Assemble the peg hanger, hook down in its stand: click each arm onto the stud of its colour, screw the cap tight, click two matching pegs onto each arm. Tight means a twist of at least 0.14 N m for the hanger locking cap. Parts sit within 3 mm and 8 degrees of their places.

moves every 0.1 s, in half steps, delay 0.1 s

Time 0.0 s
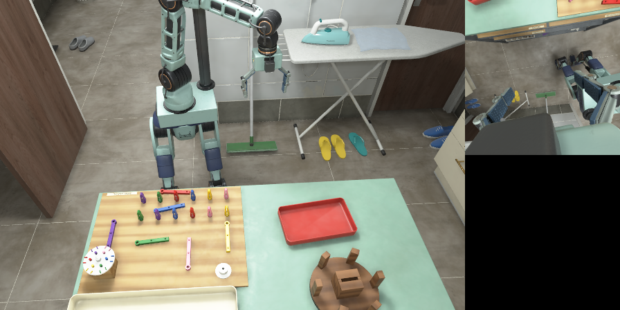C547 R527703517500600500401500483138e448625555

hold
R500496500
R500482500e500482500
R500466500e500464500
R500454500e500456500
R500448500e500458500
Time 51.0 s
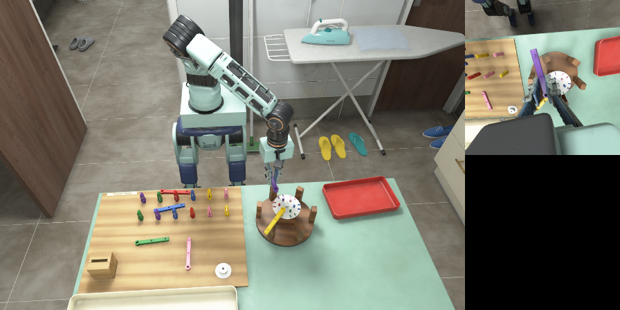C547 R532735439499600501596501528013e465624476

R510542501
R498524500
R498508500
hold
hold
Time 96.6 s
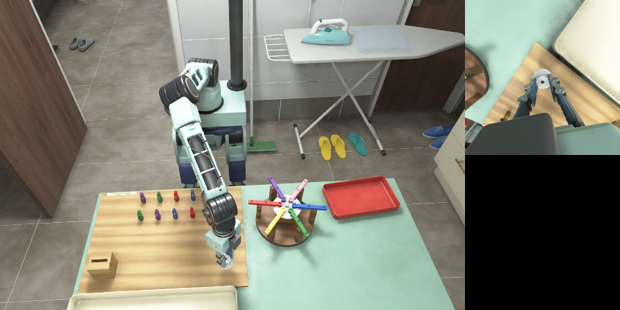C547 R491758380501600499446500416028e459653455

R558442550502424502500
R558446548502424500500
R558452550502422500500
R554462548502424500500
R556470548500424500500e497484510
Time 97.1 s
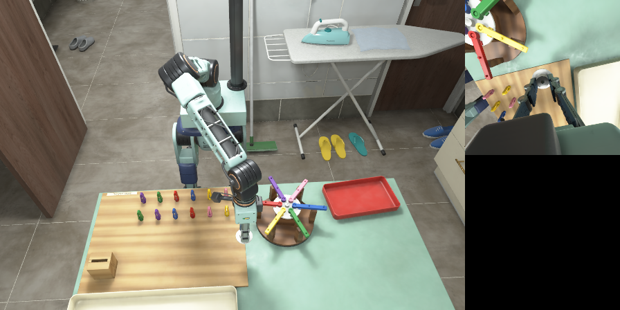C547 R506742393500600500514500401028e460641462

R556478548500426500500
R558484548502424500500
R558490550502424500500
R556492548500424500500
R556492548500424500500
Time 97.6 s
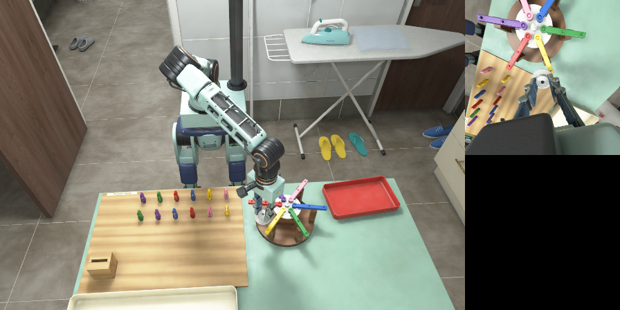C547 R521736407500600500577500436028e461637464

R556494548502424500500
R558496548502426500500e509512491
R556500550500426500500
R554506548500428498500
R542520535500444498500
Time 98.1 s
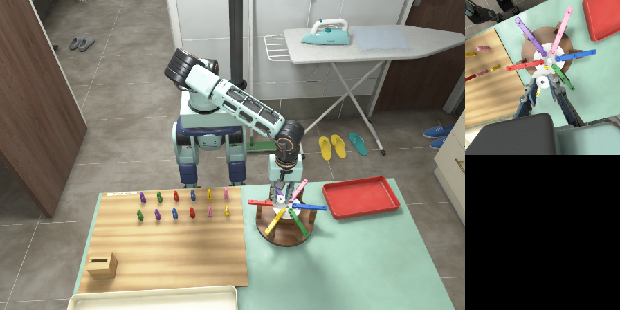C547 R538735421500600500600500510028e465639462

R527530521500464500500
R513524511502482500500
hold
hold
hold
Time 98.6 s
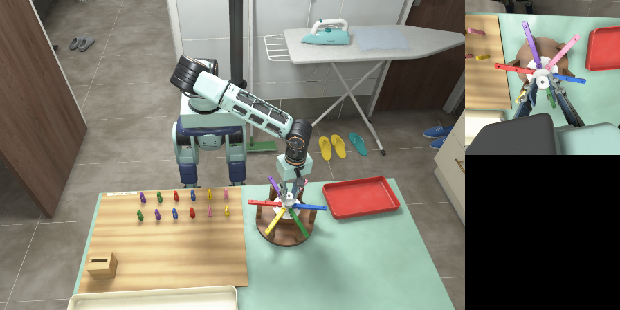C547 R543739425500600501594500533028e467642460

R500512502
R500524502498500500500
R498526500
R498520500
R500520500
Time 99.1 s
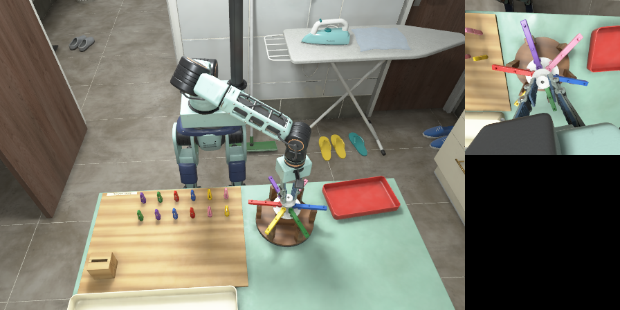C547 R543744426500600500594500533028e467644459

R500520500500508500500
R500514500500548500500e510500501
R500506500500590500500
R500504500500608500500
R500504502500614500500
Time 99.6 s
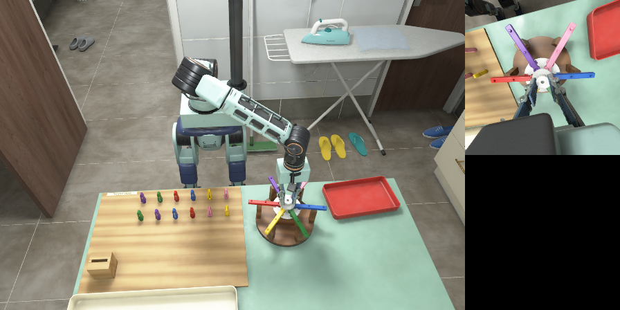C547 R543746426500600500600500499028e469643460

R500504502500614500500
R500504502500614498500e522478518
R500504502500614498500
R500504502500614498500
R500504502500616498500
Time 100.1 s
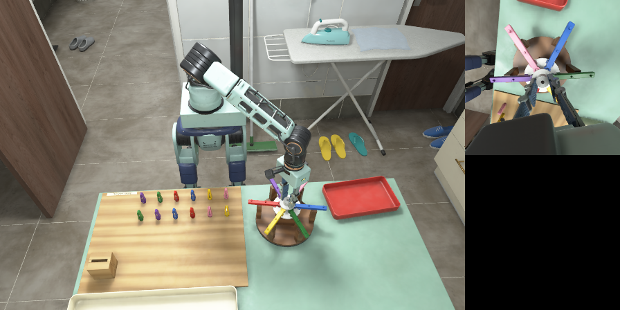C547 R543747426500600499548499412028e476636465

R500504502500616498500
R500504502500614500500
R500504502500614500500
R500504502500612498500
R500504502500614498500e526490517
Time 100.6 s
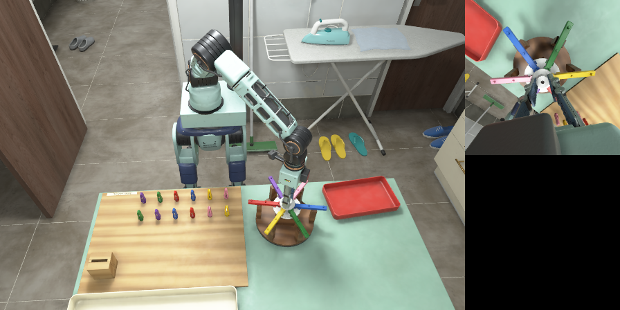C547 R543747426500600499446499416028e484630472

R500504502500614500500
R500504502502614500500
R500504502502614498500
R500504502500614498500
R500504500500614498500
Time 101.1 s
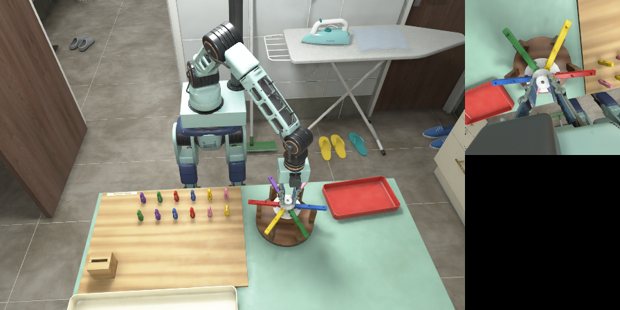C547 R543747426500600499402500518028e493626478

R500504500500614498500
R500502500500614500500
R500502500500616500500e526498515
R500502500500614498500
R500502500500610498500
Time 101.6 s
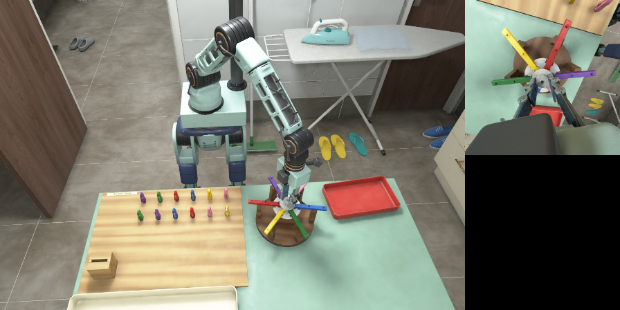C547 R543747426499600500458500591028e499626482

R500502500500590500500
R500502500498564500500
R500502500498536500500
hold
hold
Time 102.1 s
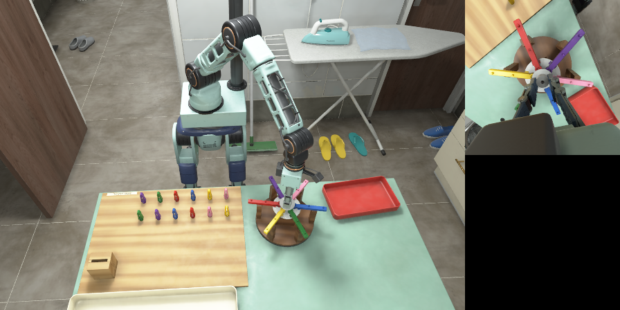C547 R543747426500600500529500596028e504626486

R500502500500500500518
hold
hold
hold
R500500502500492500500
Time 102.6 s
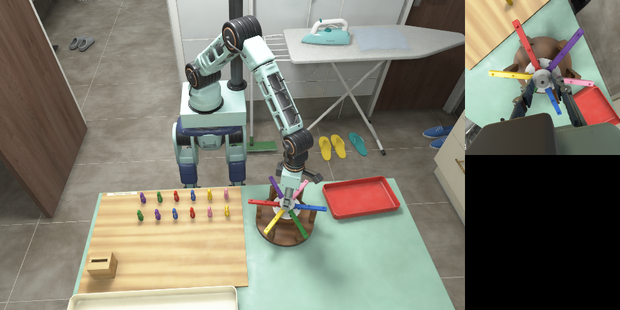C547 R543747425499600500529500596046e505626485

R500498500500450500500
R500496500500404500500
R500496500500386502500
R500498500500382502500
R502500500500382500500e465502478
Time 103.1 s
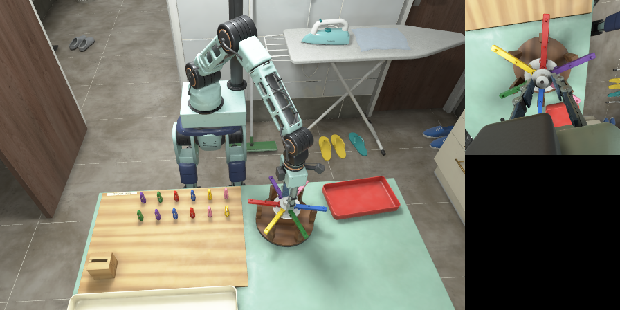C547 R543747426499600500471500596046e501625483

R500500500500382500500
R500500500500382500500
R500502502500382502500
R500502500500382502500
R500500500500382502500
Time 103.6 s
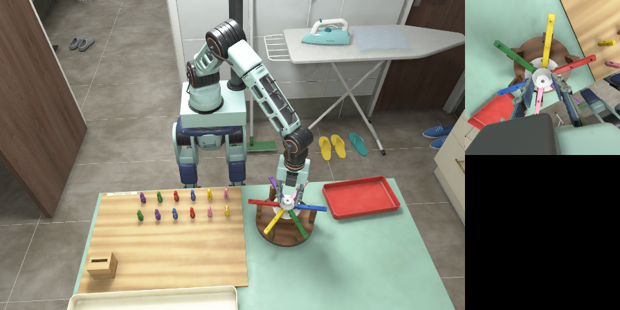C547 R543747426499600499400499504046e491627477

R500500500502384502500e465514474
R500500500502382502500
R498500498500382500500
R500500500500380500500
R500502502500380502500
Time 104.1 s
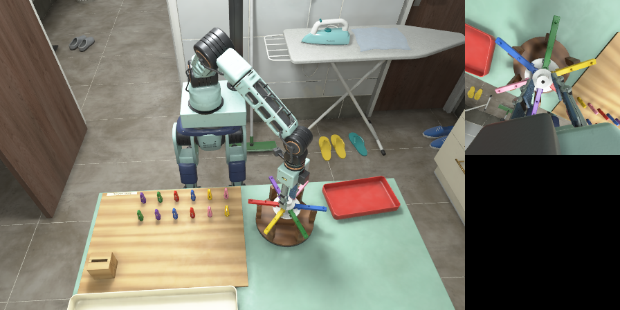C547 R543746426500600499443499418046e484630472

R500502500500384502500
R500500500500384500500e467524474
R500500500500382500500
R498500500500382502500
R500500500500386502500
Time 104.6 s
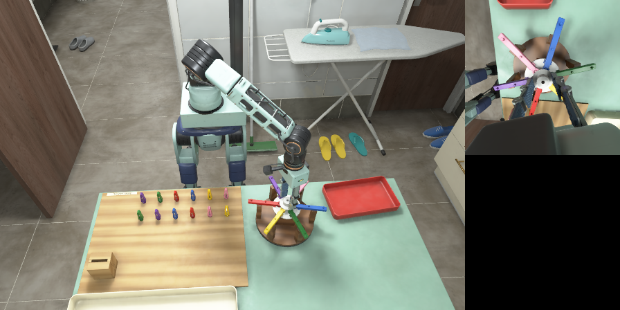C547 R543746426500600499550499413046e476635465

R500500500500406500500
R500502500500434500460
R500502500500464500460e491514489
R500500500500488500460
R500500500500500500463
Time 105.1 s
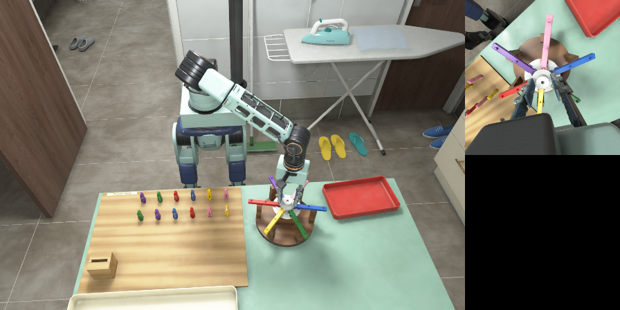C547 R543747426500600500596500471037e471640461

hold
hold
R500500500500508500500
R500500500500550500500
R500502500500594500500
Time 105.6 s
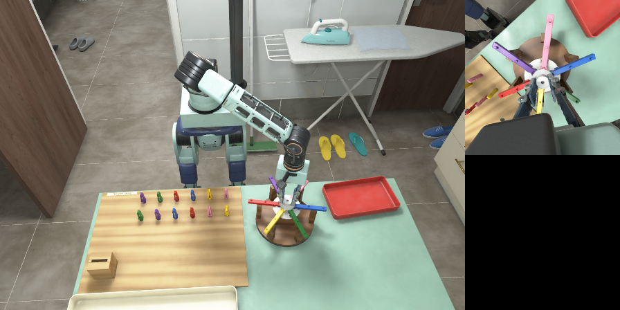C547 R543747426500600500595500469028e471640461

R500502502500616500500
R500502502500616498500
R500502502500616498500e524480519
R500502502500618500500
R500502502500620500500
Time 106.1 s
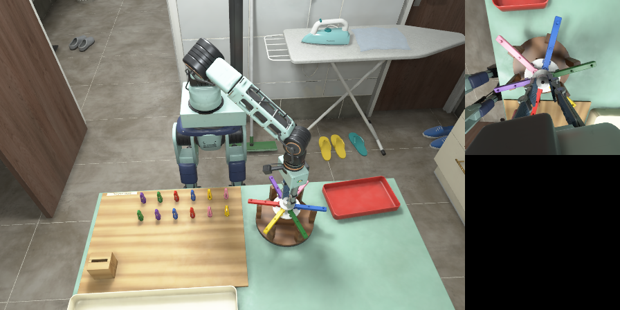C547 R543747426500600499524499403027e478634467

R500502502500620498500
R500502502500620498500
R500502504500618500500
R500502504500618500500e528490519
R500502504502618498500
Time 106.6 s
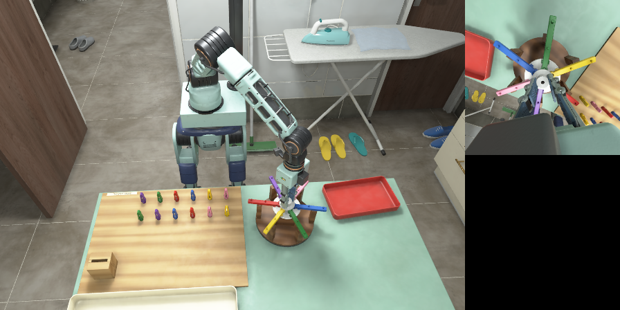C547 R543747425500600499422499437027e486629473

R500504504502618498500
R502504502500618500500
R502504502500618500500
R502504502500618498500
R500504502500618498500
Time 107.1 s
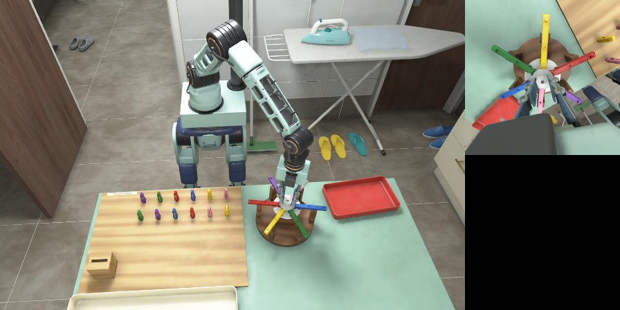C547 R543747426499600499415500552027e496626480

R500504500500618498500
R500504500500618498500
R500504500500614498500e522498516
R500504500498592498500
R500504500498568498500
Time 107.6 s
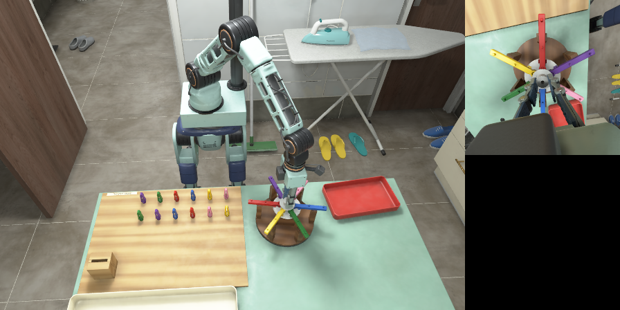C547 R543747426499600500498500600027e502626484

R500504500498538500500
hold
hold
R500504500500498500519
hold
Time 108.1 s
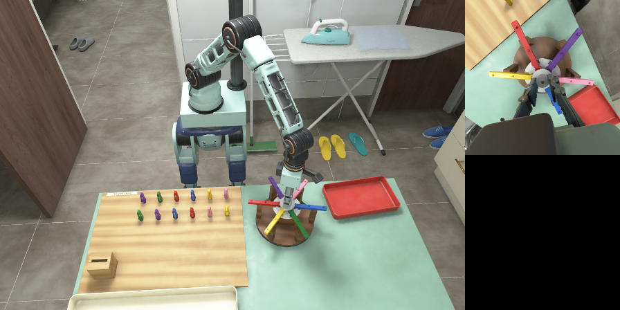C547 R543747426499600500530500595027e505626485

hold
hold
R500498500498492500500
R500498500498450500500
R500496500500406500500
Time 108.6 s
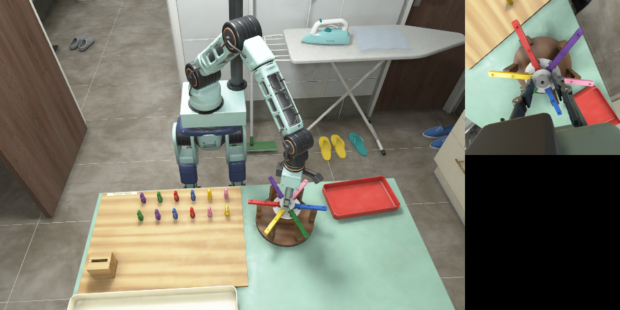C547 R543747426499600500522501597046e504625485

R500496500500386502500
R500498500500380502500
R500500502500380502500e465504476
R500502500502382502500
R500500498502382500500
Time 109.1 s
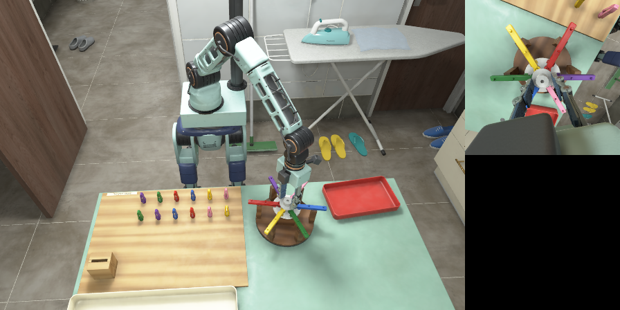C547 R543747426499600499424500565046e495626480

R502500500500384500500
R500500502500384500500
R500502502500382502500
R498502500500382502500
R500500500500382502500
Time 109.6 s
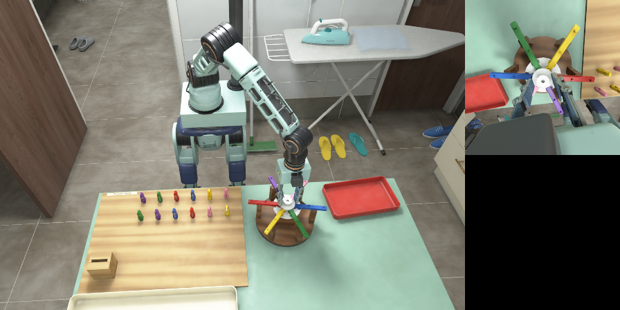C547 R543747426500600499408499460046e488628474

R500500500500382500500e465516474
R500500500500382500500
R498500500500382502500
R500500500500380502500
R500500500500380502500
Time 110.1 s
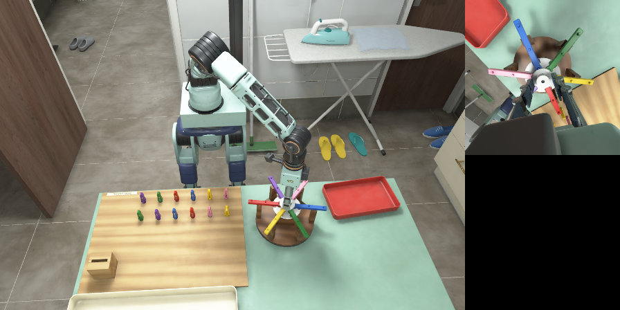C547 R543747426500600499495499400046e479632468

R500502498500380502500e467528474
R500502500500384502500
R500500500500388500500
R500500500500406500500
R498500500500434502460
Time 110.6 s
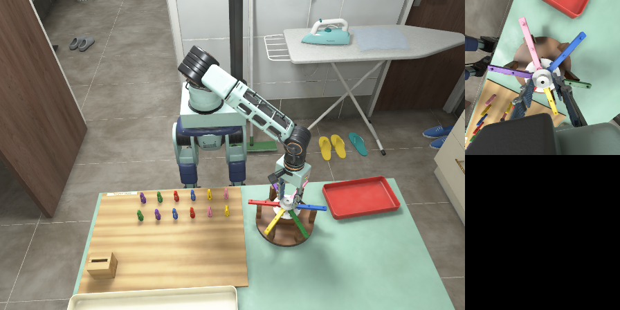C547 R543747426500600499582499442046e473638463

R500500498500464502460
R502500500500488500460
R500500500500500500464
hold
hold
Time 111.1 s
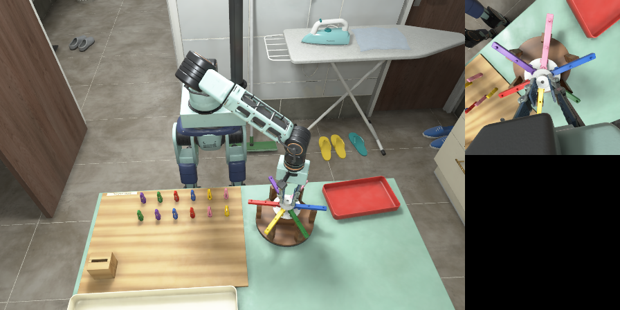C547 R543747426500600500596500471027e471640461

R500500500500508500500
R500502502500550498500
R500502502500594498500e516482514
R500504502500614498500
R502504502500620498500
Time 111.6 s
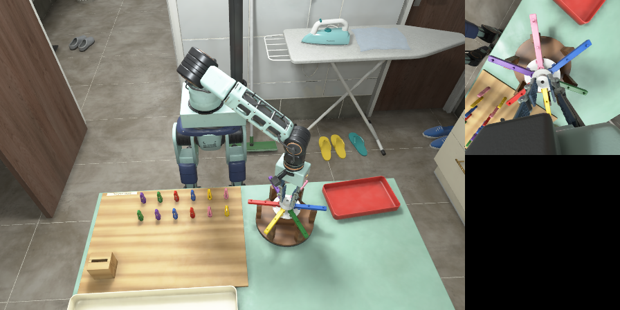C547 R543747426500600499579500439027e473638463

R502504502500618498500
R502504502500618498500
R500504502500618498500
R502504502500620498500e527482521
R502504502500618498500
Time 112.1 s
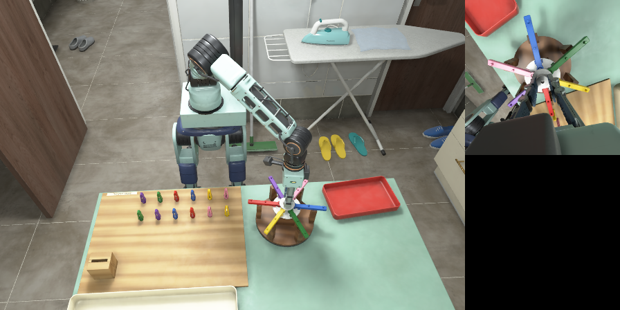C547 R543747426500600500479500402027e481632469

R502504502498620498500
R502504502498618498500
R502504502500618498500
R500504502500620500500
R500504502500618500500e528494517
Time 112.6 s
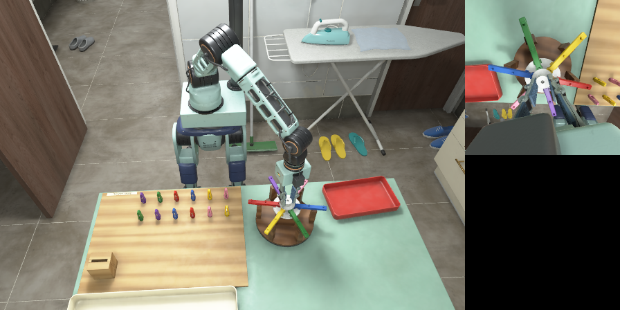C547 R543747426500600499403500477027e490628476

R500504502500618498500
R502504500500618498500
R502506500500620500500
R502506500498620498500
R500506500498620498500
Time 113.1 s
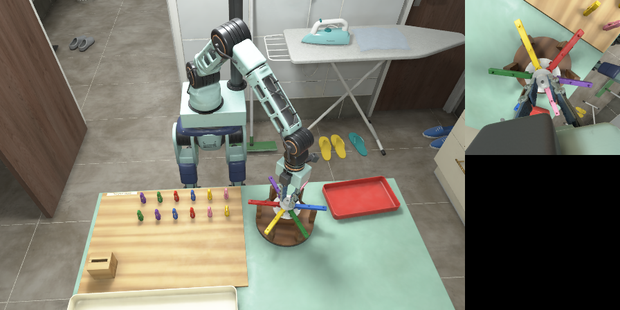C547 R543747426499600500446499584027e500626482

R500506500500614498500
R500506500498592498500
R500504500498568500500
R500504500500536500500e504500502
hold
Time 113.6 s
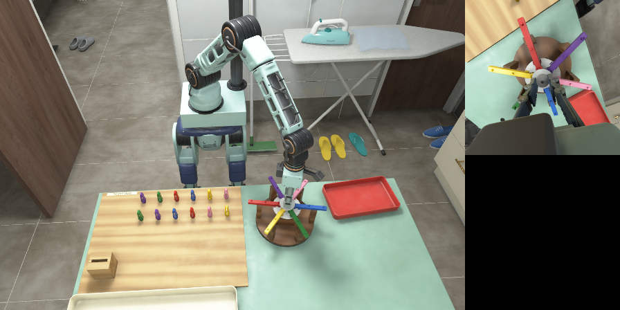C547 R543747426499600500524500597027e505626485

hold
R500504500498500500500
hold
hold
R500504500500498500519
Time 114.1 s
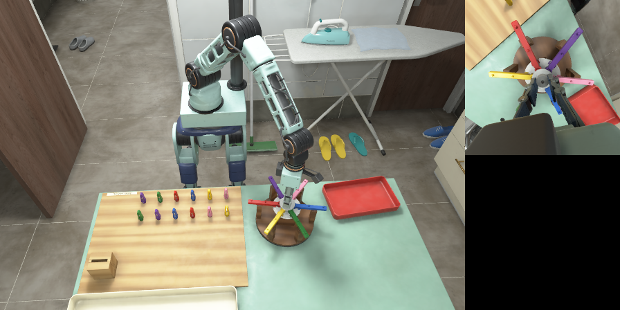C547 R543747426500600500530500595027e504626485

hold
hold
hold
R500500500
hold
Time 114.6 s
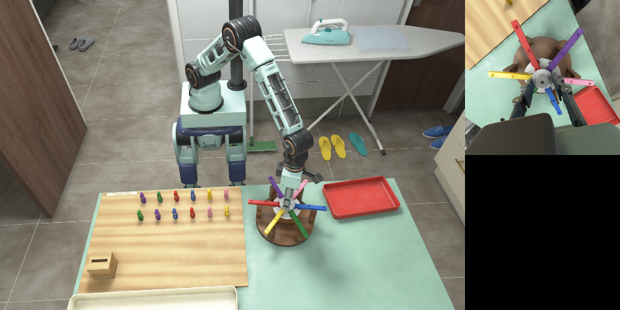C547 R543748426500600500529500596046e504626485

R500500500500492500500
R500498500500450500500
R500496500500406500500
R500498500500386500500
R500500500500382502500
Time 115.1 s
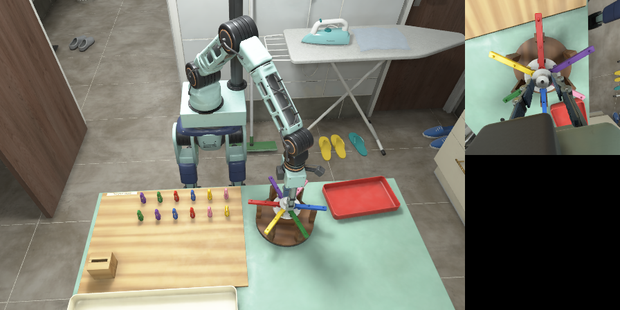C547 R543747426500600500482500598046e502626484

R500500500500382502500
R500500500500384500500
R500500500500382500500e465506478
R500500500500380500500
R500500502500382502500
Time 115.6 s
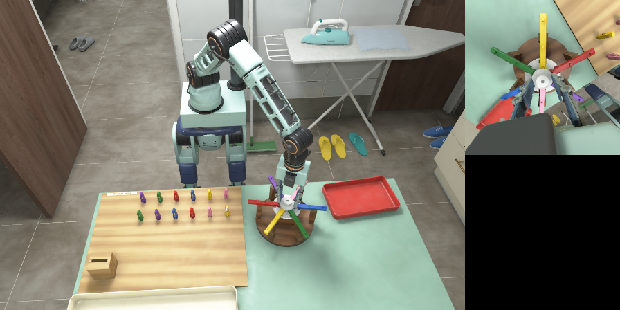C547 R543747426500600499403500526046e494626479

R500500502500382502500
R500500500500382502500
R500502498500382502500e465516474
R500502500502380500500
R500500500502382500500
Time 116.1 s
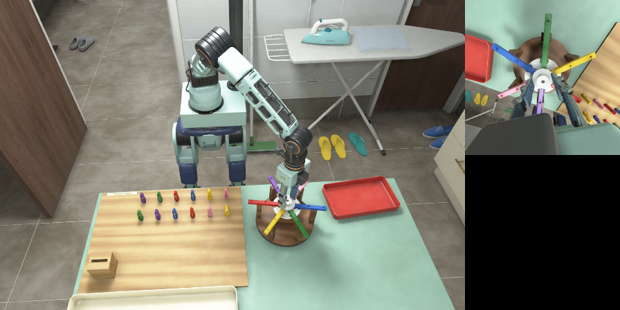C547 R543747426500600499444499417046e484630471

R500500500500382502500
R500500500500382502500
R498502500500382500500
R498500500500382500500
R500500502500382502500e469528475
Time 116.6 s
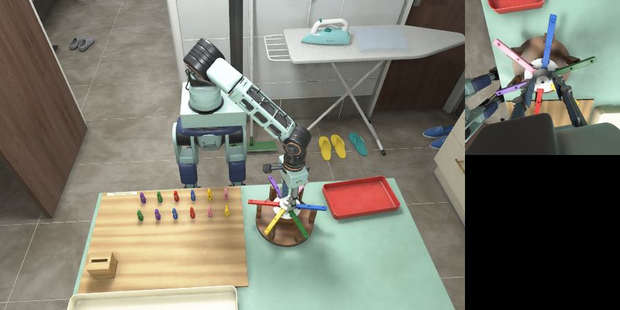C547 R543747426500600500540500408046e477634467

R502500500500386502500
R500502498500406500500
R500500498500434500460
R500500500500466500460
R500500500500488500460
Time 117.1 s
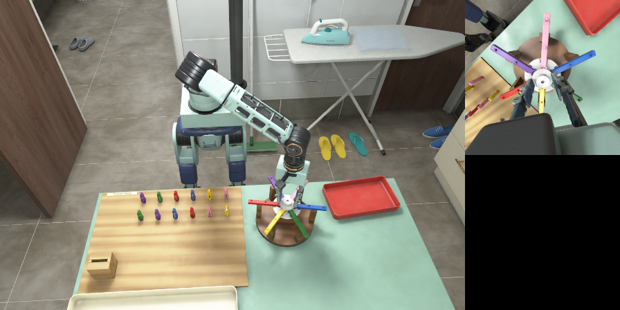C547 R543747426500600500595500470039e471641461

R500502500500498500461
hold
hold
R500502500500510500500
R500502502500550500500
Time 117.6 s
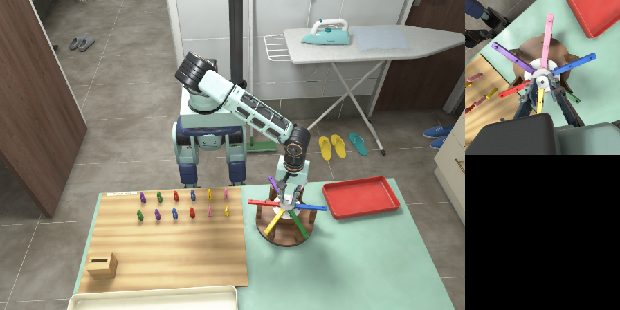C547 R543747426500600500595500469027e471641461

R500504502500594500500
R500504502500614498500e522476518
R500504502500620498500
R500504502500620498500
R500504502500620498500
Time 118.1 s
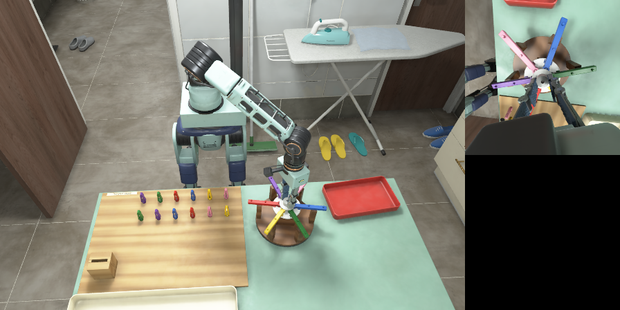C547 R543747426500600500534500406027e476635465

R500504502500618498500
R502504502500618498500
R502504502500620500500e529486521
R502504502500620500500
R502504502500620498500
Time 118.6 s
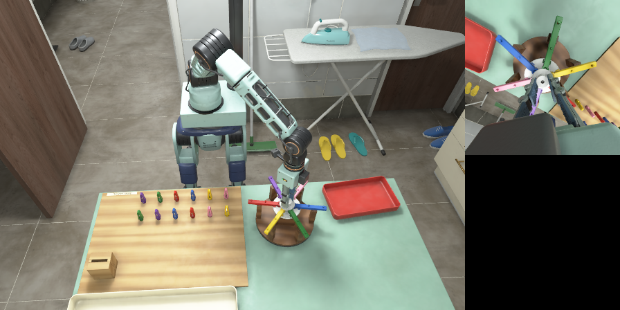C547 R543747426500600500430500429027e484630471

R502504502500618498500
R502504502500618500500
R502504502500620500500
R502504502500620498500
R502504502500618498500e526494517
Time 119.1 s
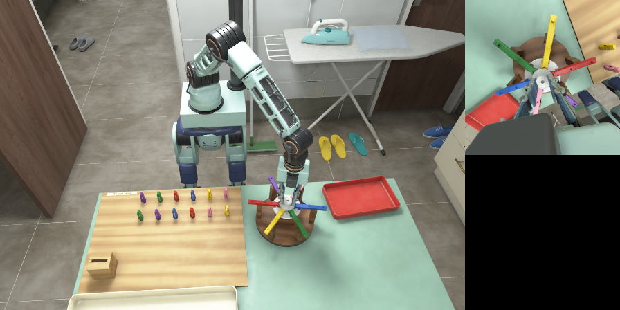C547 R543747426499600500409500542027e495627479

R502504500500620498500
R500506500500618498500
R500506500498620498500
R500506502498618498500
R500506502498596500500
